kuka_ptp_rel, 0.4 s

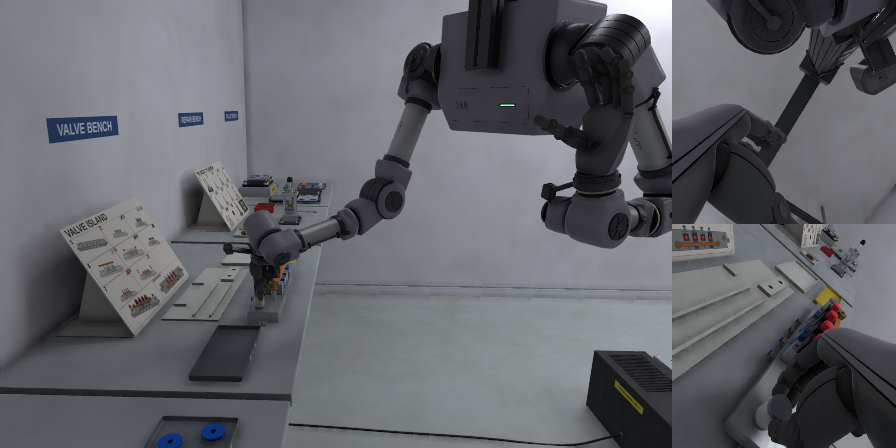R joints 18 0 62 -32 -96 118, 446 -377 73, 1 0 -100, -45 -89 -1, 17, tips 11 30 124, 22 62 125, 5 61 124, -11 40 61, -27 38 55. L joints -40 11 137 7 69 5, 245 277 573, 76 -17 62, 61 -13 -78, 96, tips 15 12 123, 26 -105 124, 5 -106 125, -16 -106 122, -40 -102 103. Torso joints 668. Base. Camera 916 700 545, -53 -81 -24, -84 55 1

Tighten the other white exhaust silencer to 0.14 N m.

R: PTP_REL {A1 8.06, A2 1.84, A3 -10.53, A4 10.37, A5 -8.17, A6 20.32}
R: GRIP(0.0)
R: SET_thumb({thumb_x 2.8, thumb_y 6.5, thumb_z -4.3})
R: SET_index({index_x -0.1, index_y -4.0, index_z -1.6})
R: SET_middle({middle_x 0.0, middle_y -3.3, middle_z -1.7})
R: SET_ring({ring_x -0.1, ring_y 1.0, ring_z -2.5})
R: SET_little({little_x -0.1, little_y 1.2, little_z -2.8})
L: PTP_REL {A1 0.20, A2 -0.29, A3 -0.08, A4 -0.22, A5 -0.11, A6 0.23}
